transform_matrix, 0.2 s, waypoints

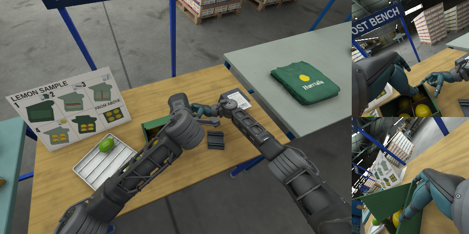R 606 -226 74, -24 95 -18, 96 21 -20, 72, tips 15 -12 123, 15 106 123, 6 43 74, -10 40 66. L 537 -183 249, 28 -24 -93, -95 8 -30, 38, tips 15 -10 124, 15 -82 125, 6 -44 74, -10 -40 66. Camera 226 -26 727, 51 -20 -83, -37 -93 0
right matrix: 0.150 0.959 -0.242 0.606 0.220 0.206 0.953 -0.226 0.964 -0.196 -0.180 0.074; gripper: 0.072; thumb: 0.015 -0.012 0.123; index: 0.015 0.106 0.123; middle: 0.006 0.043 0.074; ring: -0.010 0.040 0.066
left matrix: -0.145 -0.951 0.275 0.537 -0.967 0.077 -0.242 -0.183 0.209 -0.301 -0.930 0.249; gripper: 0.038; thumb: 0.015 -0.010 0.124; index: 0.015 -0.082 0.125; middle: 0.006 -0.044 0.074; ring: -0.010 -0.040 0.066

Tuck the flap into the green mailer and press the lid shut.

right matrix: 0.185 0.979 -0.079 0.601 0.196 0.042 0.980 -0.215 0.963 -0.197 -0.184 0.072; index: 0.015 0.106 0.124
left matrix: -0.135 -0.962 0.237 0.553 -0.966 0.075 -0.245 -0.183 0.218 -0.263 -0.940 0.269; thumb: 0.015 -0.011 0.124; index: 0.015 -0.083 0.125; middle: 0.006 -0.044 0.075
